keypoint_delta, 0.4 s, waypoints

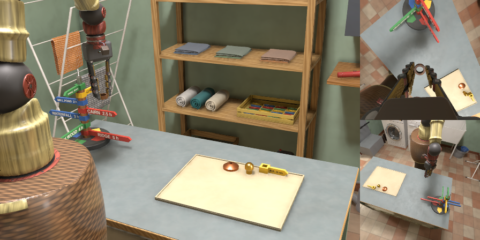R -297 497 1452, 1 100 0, 85 0 53, 32. Base. Camera 1619, -2 39 92, 100 4 0

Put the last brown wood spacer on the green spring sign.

R432437623513500491485500510 B500500500
